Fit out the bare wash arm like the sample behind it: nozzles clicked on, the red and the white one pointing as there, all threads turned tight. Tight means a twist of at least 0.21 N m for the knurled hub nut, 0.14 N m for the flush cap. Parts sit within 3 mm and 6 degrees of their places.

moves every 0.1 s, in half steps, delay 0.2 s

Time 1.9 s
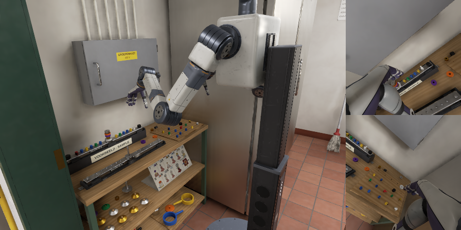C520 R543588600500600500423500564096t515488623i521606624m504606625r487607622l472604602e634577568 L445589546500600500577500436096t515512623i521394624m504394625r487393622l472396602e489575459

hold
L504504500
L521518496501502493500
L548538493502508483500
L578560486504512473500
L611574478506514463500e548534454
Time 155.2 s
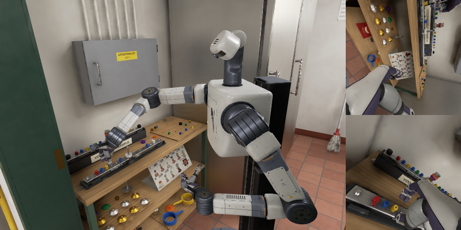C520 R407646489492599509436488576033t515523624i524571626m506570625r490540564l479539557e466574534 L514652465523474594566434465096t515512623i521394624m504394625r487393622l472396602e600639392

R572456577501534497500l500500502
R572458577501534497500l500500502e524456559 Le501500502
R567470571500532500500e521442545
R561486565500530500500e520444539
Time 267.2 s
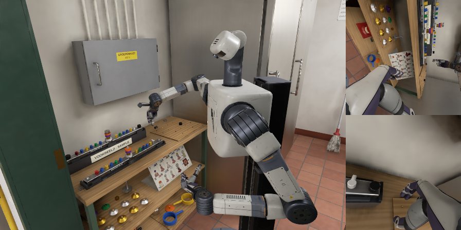C520 R455641606500600500464500593050t515514624i524579625m506579625r490540567l479539560e545571597 L514652465523474594566434466096t515512623i521394624m504394625r487393622l472396602e600640392

R534518609500494500500
R535520610501494502500
R534520609501494502500
R533518607501494502500
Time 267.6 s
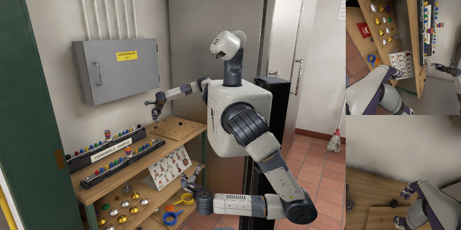C520 R462645628501600500459500591050t515514624i524579625m506579625r490540567l479539560e552573597 L514652465523474594566434466096t515512623i521394624m504394625r487393622l472396602e600639392

R532520609500492500500e493502499
R532522608500492500500
R531522603502494499500
R527522585502496499500
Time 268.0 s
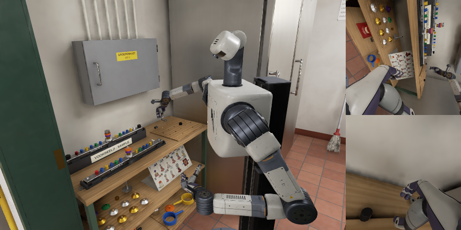C520 R469649651500600499454501589050t515514624i524579625m506579625r490540567l479539560e551573597 L514652465523474594566434466096t515512623i521394624m504394625r487393622l472396602e600640392

R520522564503496501500
R512520541
R509514525
R501508511
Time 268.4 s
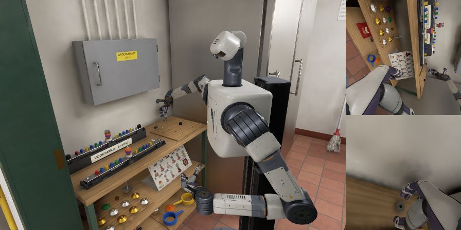C520 R474654668500600500451500587050t515514624i524579625m506579625r490540567l479539560e543571597 L514652465523474594566434466096t515512623i521394624m504394625r487393622l472396602e600640392

R500504504500500500500
hold
hold
hold
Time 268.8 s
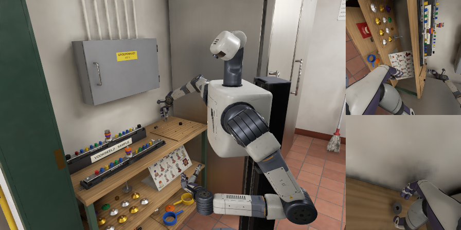C520 R474655669500600500451500587050t515514624i524579625m506579625r490540567l479539560e540571597 L514652465523474594566434465096t515512623i521394624m504394625r487393622l472396602e600640392

R502516499t500505500i500495500m500495500
R504532498
R502534499i500495500m500495500
R499524498t500504500i500495500m500495500
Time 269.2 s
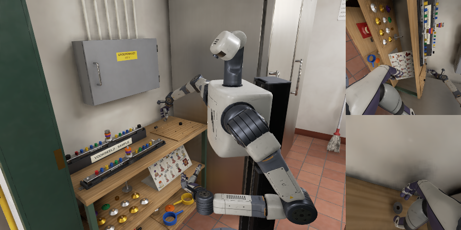C520 R475658669500600500451500587043t515517624i524575625m506576625r490540567l479539560e538571596 L514652465523474594566434465096t515512623i521394624m504394625r487393622l472396602e600640392

R500512500t500504500i500495500m500495500
Rt500504500i500495500m500495500
R500502500t500504500i500495500m500495500
Rt500504500i500495500m500495500
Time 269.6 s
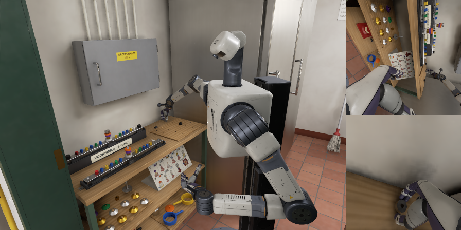C520 R475661669500600500451500587032t515522624i524569625m506570625r490540567l479539560e536572596 L514652465523474594566434465096t515512623i521394624m504394625r487393622l472396602e600640392

Rt500504500i500495500m500495500
Rt499500500i500495500m500495500
Rt500503499i500499499m500499499r500500499
Rt501510498i499497499m500498499r500500498l500500498
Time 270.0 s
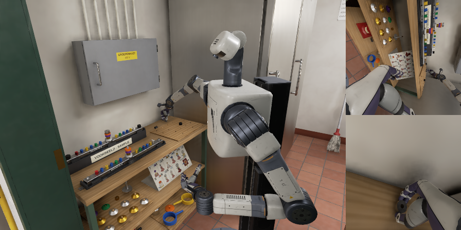C520 R475662669500600500451500587026t515524625i524565626m506565626r490540567l479539560e535572596 L514652465523474594566434465096t515512623i521394624m504394625r487393622l472396602e600640392

Rt502517496i499495498m500496498r500500497l501500497
Rt501517496i499493498m500494497r500500497
Ri499491498m500492497r500500497l501501497
Rr500500497
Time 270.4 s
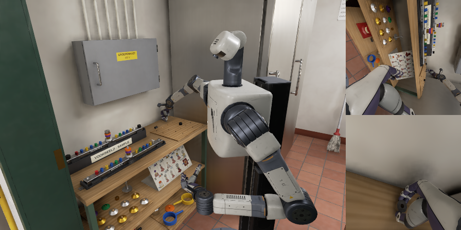C520 R475662669500600500451500587024t515526624i524565625m506565625r490540564l479539557e535572596 L514652465523474594566434465096t515512623i521394624m504394625r487393622l472396602e600640392

Rr500500497l501500498
R500494500t502515496r500500497l500500498
R500482500
R498468492500498500500r500501497l500500498
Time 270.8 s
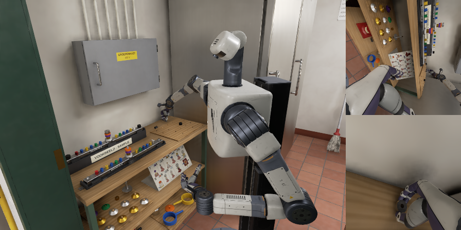C520 R475661669500600500451500587023t515526624i524565626m507564625r490540560l479540554e536572596 L514652465523474594566434465096t515512623i521394624m504394625r487393622l472396602e600640392

R494456480500496500500
R488452456500492500500l500501498e559498505
R477456426500488500500e562494502 Le500496500
R467464402500482500500r499501499
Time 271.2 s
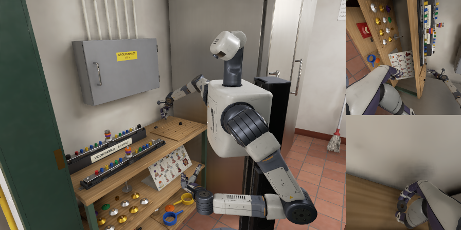C520 R474654665500600500449500586023t515526624i524565626m507564625r490541558l479540552e545571597 L514652465523474594566434465096t515512623i521394624m504394625r487393622l472396602e600639392

R467472393500480500500
R466476391498480501500m499493498r500501499l500501499
R466480391498480501500
R465482390499480498500
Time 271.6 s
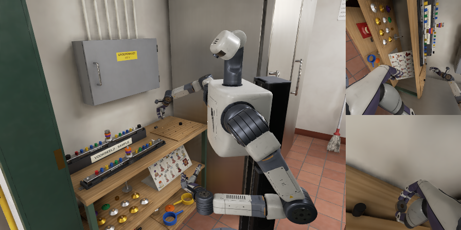C520 R467647644500600501438499579023t515526624i524565626m506564625r490541557l478541551e555570597 L514652465523474594566434465096t515512623i521394624m504394625r487393622l472396602e600639392

R467482389499480498500r500502499e506506499
R465482390497480499500
R466480391498480501500
R466480391500480500500
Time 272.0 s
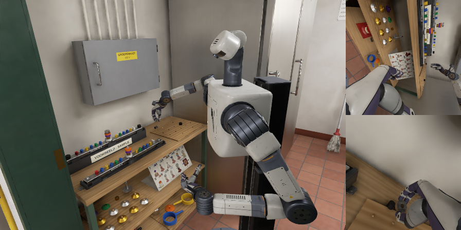C520 R460643621500600500428500569023t515526624i524565626m506564625r490543556l478542551e557571596 L514652465523474594566434465096t515512623i521394624m504394625r487393622l472396602e600640392

R466480391500480500500
R465482390499480498500
R465484390497480499500
R464486388498480501500
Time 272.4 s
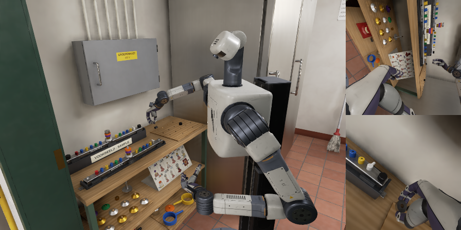C520 R452639596500600501417500557023t515526624i524565626m506564625r490543555l478542551e553570597 L514652465523474594566434465096t515512623i521394624m504394625r487393622l472396602e600640392

R465490390500480500500
R467492389500480500500
R465492390500480500500
R465490390498480501500
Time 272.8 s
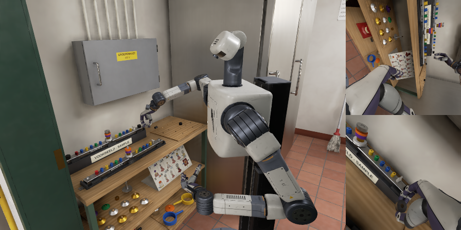C520 R445637573500600501410500544023t515526624i524565626m506564625r490543555l478542551e542569597 L514652465523474594566434465096t515512623i521394624m504394625r487393622l472396602e600640392

R465490390499480498500
R467492389499480498500e419490484 Le500500500
R466492391500480500500
R466492391498482501500
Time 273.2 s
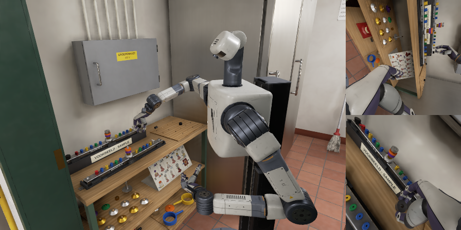C520 R439635552501600500405501532023t515526624i524565626m506564625r490543555l478542551e527569594 L514652465523474594566434466096t515512623i521394624m504394625r487393622l472396602e600640392

R468496391498482501500
R467496393500480500500
R469496401500482500500
R473498415500484500500e430492457
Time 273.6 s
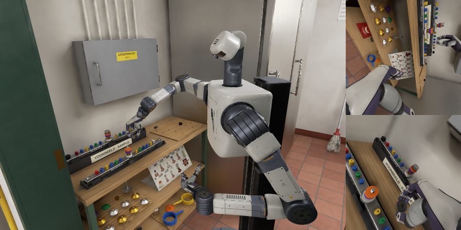C520 R432634530500600500402500519023t515526624i524565626m506564625r490543555l478542551e509568588 L514652465523474594566434465096t515512623i521394624m504394625r487393622l472396602e600640392

R476500429498488501500
R484498452498492501500
R495500478500496500500
hold
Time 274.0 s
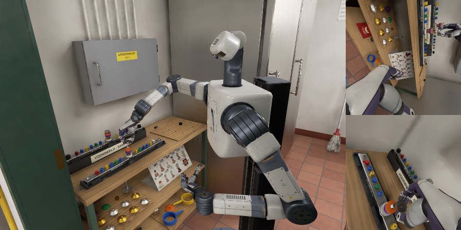C520 R427634515500600500401500510023t515526624i524565626m506564625r490543555l478542551e497567580 L514652465523474594566434465096t515512623i521394624m504394625r487393622l472396602e600640392

R501500502
hold
hold
R500504500
R500510500t503515496i498491497
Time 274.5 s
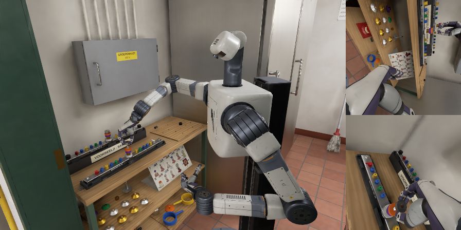C520 R427634514500600500400500510023t515526624i524565626m506564625r490543555l478542551e497567580 L514652465523474594566434465096t515512623i521394624m504394625r487393622l472396602e600640392

R499512503
R498512501
R500510500
R502508499
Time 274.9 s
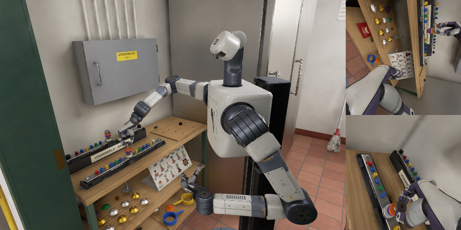C520 R427636515500600500400500510023t516526624i523565625m506564625r490543555l478542551e497568580 L514652465523474594566434466096t515512623i521394624m504394625r487393622l472396602e600640392

R500508500
R500508500
R500508500
R500506500t500515496
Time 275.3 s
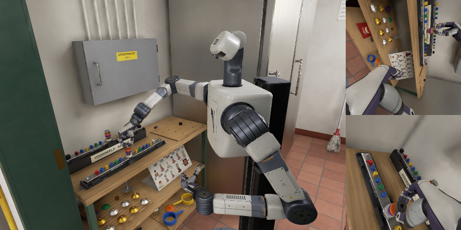C520 R427638515500600500400500510023t517526624i523565625m506564625r490543555l478542551e496568580 L514652465523474594566434465096t515512623i521394624m504394625r487393622l472396602e600640392

R500506500
R500508500
hold
R500500500
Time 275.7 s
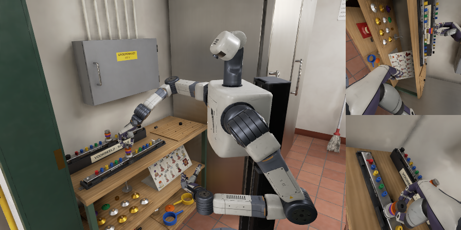C520 R427639514500600500400500510023t516526624i523565625m506564625r490543555l478542551e496569580 L514652465523474594566434465096t515512623i521394624m504394625r487393622l472396602e600640392

hold
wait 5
R500500500500506500500t501517495
R502500499500518500500
R502500499500554500500
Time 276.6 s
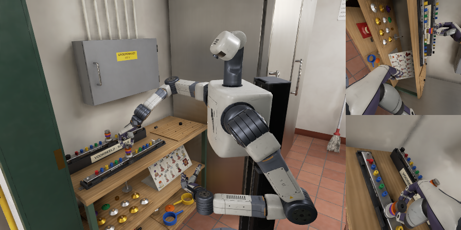C520 R427639514500600500401500510023t516526624i523565625m506564625r490543555l478542551e496569579 L514652465523474594566434465096t515512623i521394624m504394625r487393622l472396602e600640392

R500500500500592500500
R500500500500612500500
R500500500500614500500
R500500500502616499500e436512421
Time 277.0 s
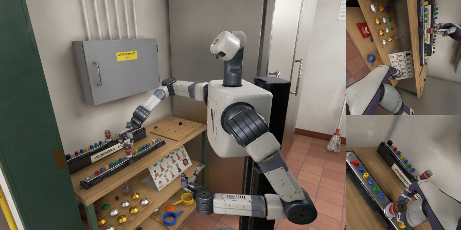C520 R427639514500600500421500561023t515526624i523565625m506564625r490543555l478542551e486571570 L514652465523474594566434465096t515512623i521394624m504394625r487393622l472396602e600640392

R500502500501616497500e439484417 Le500500500
R500502500501618497500e444458419
R500500500502616499500e455448422 Le500506500
R500500500502616499500e464452426
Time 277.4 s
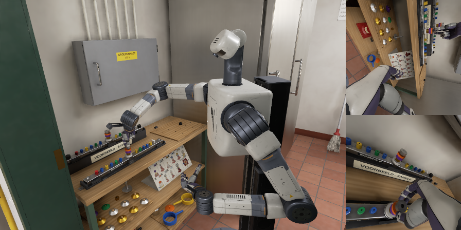C520 R427640515500600500482500598023t514526624i523565625m506564625r490543555l478542551e474569554 L514653465523474594567434466096t515512623i521394624m504394625r487393622l472396602e600639392

R500500500500616500500e474472441
R498500501500616500500e483494459
R498500501500616500500
R500500500498616501500
